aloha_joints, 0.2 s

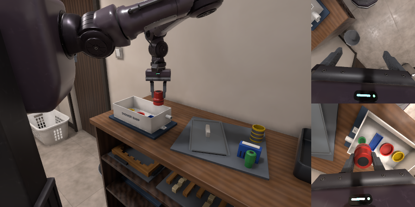R joints 33 113 -43 128 -72 10 129, 294 -441 162, 0 -1 -100, 24 97 -1, 43. L joints 127 8 -115 81 -78 39 159, 511 22 303, 0 0 -100, 0 100 0, 110. Torso joints 791. Base. Camera -477 -309 442, 91 -14 -38, -15 -99 0
[2.218, 0.141, -2.002, 1.414, -1.362, 0.680, 2.774, 1.00, 0.575, 1.980, -0.749, 2.231, -1.260, 0.181, 2.247, 0.39, 0.791, 0.000, 0.000, 0.000]

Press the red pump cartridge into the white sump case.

[2.218, 0.141, -2.001, 1.415, -1.363, 0.680, 2.775, 1.00, 0.363, 1.815, -0.437, 2.232, -1.373, 0.141, 2.339, 0.30, 0.791, 0.000, 0.000, -0.001]
